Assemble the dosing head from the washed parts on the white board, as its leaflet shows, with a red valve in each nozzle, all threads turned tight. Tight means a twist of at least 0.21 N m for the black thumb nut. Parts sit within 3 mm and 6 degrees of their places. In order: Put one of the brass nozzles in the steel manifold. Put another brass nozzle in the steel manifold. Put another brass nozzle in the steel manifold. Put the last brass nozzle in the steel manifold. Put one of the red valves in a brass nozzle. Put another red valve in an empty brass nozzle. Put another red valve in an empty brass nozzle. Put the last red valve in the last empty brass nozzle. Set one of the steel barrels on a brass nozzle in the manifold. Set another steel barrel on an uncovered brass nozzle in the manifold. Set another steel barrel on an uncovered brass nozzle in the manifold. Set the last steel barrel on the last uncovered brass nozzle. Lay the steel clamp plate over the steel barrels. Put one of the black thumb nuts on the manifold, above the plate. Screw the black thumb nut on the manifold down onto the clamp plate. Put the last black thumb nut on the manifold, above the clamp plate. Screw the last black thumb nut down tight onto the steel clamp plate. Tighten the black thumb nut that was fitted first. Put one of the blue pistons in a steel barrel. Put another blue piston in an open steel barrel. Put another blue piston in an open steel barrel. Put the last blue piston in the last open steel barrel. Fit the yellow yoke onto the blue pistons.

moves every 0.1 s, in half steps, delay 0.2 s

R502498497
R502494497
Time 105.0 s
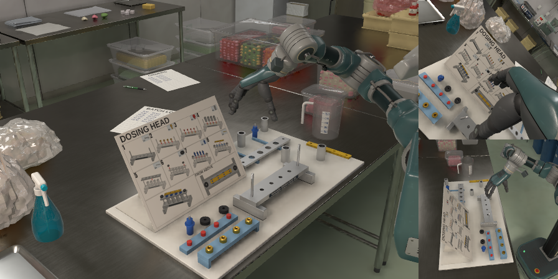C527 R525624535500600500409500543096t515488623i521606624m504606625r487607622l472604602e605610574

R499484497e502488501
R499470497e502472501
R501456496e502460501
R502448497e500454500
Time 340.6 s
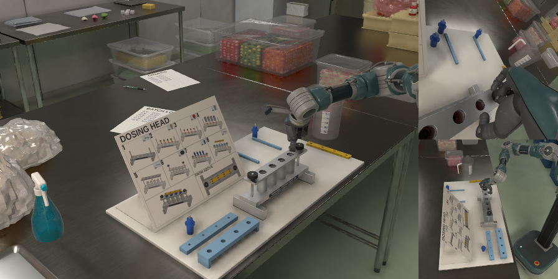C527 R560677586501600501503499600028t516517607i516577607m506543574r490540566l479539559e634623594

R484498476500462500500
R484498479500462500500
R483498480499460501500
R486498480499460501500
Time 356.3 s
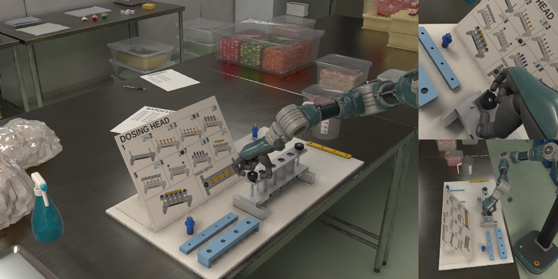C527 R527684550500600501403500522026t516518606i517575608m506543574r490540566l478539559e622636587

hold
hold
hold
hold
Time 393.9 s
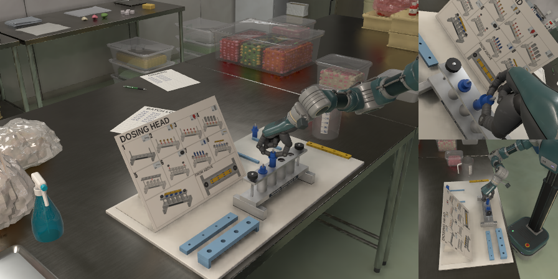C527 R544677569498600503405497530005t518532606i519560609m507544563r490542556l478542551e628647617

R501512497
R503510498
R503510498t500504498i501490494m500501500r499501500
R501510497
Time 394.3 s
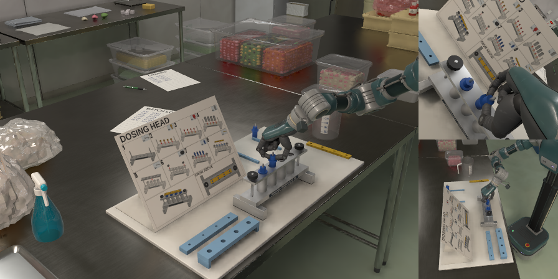C527 R544679569498600503405497530005t518532606i519560609m507544563r490542556l478542551e628648616

R501512497
R501512497
R503510498
R502510499
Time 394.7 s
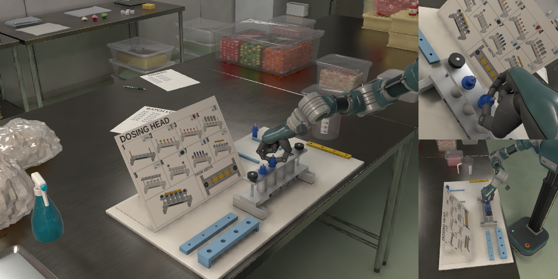C527 R544682569498600503405497530006t518532607i518560608m507545563r490543556l478542551e629649616

R501510497
hold
hold
hold
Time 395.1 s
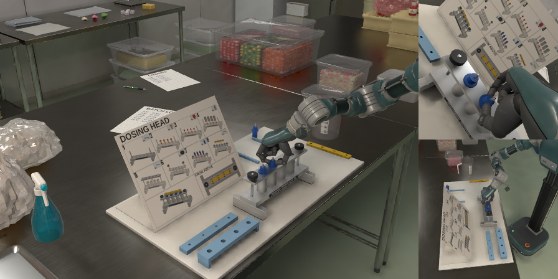C527 R544684569498600503405497530006t518532607i518560608m507545563r489543556l478542551e630650616

R502500499t500502499i501495497
Rt500500499i500499500
Rt500499500i500501500
Rt500498500i500502500
Rt500497500i500502499
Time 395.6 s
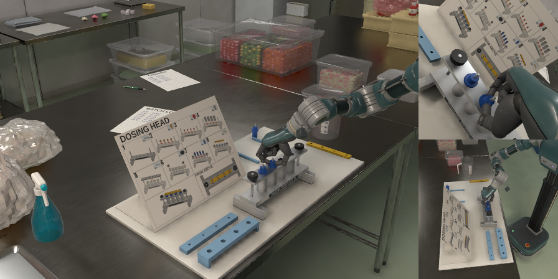C527 R544684569498600503405497530006t518532606i518560608m507545563r489543556l478542551e630650616

R502496496t500497500i500503500
R502480496t499492501i499509499m500499504r500499502l501498503
R501462497t498488500i498513499m500498507r500498506l500499503
R500452504t497490500i498512499m500498507r500499505l500499503
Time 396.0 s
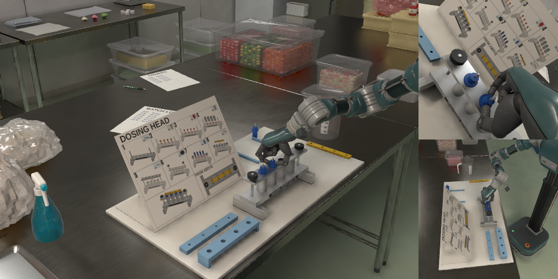C527 R544684569498600503405497530011t518528606i518564608m507545563r489543556l478542551e630650616

R499456514t499494500i499507500m500500506l501498503
R493474539500502500500m500500505r500500502l501498504e507474524
R488492565500504500500r500500502
R483510589500506500500r500500502l501499502
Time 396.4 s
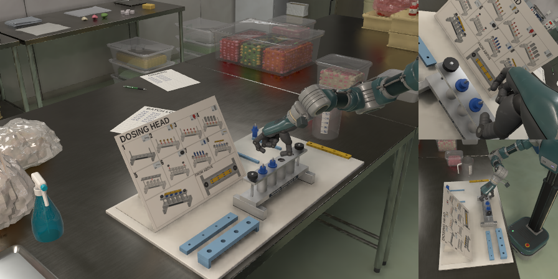C527 R544675571498600503405497530028t516517607i516577607m507544571r490541562l478539555e628647617

R481518600499506498500r500500502l501500502
R478522604497506499500
R474522601498506501500r500500502
R471524599500508500500r500499501
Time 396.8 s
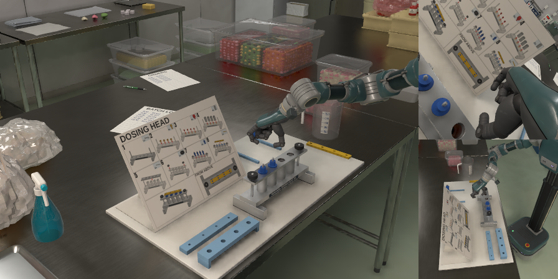C527 R540677589499600502406498534029t516516607i516577608m507543574r490541564l479538558e634642623

R463522599499508498500l500500501
R458522597499508498500
R451522594498508501500e476488498
R444522589498508501500
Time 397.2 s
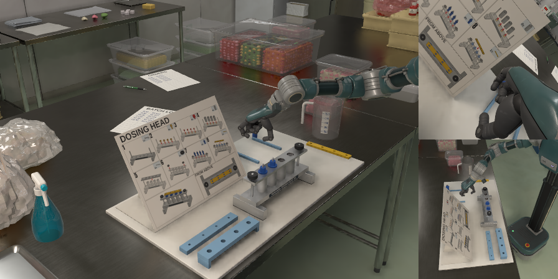C527 R533682610500600501408500538029t516516607i516577608m507543574r490540566l479539559e636640626

R440522587500506500500
R436524585500506500500
R436524580500506500500
R439524574501506502500
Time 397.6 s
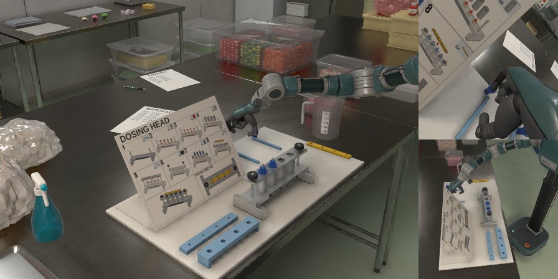C527 R522688629501600499410501543029t516516607i516577608m507543574r490540566l479539560e629638624

R448524561501504502500
R468526540
R486524515
R498516501
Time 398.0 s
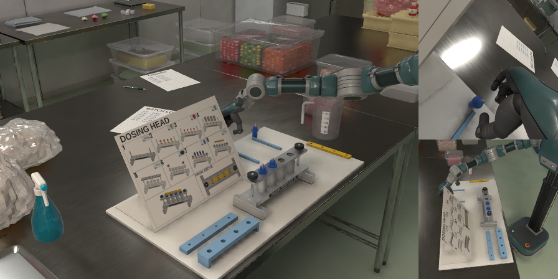C527 R510693644501600498411502546029t516516607i516577608m507543574r490540566l479539560e615636617

hold
hold
hold
hold
hold
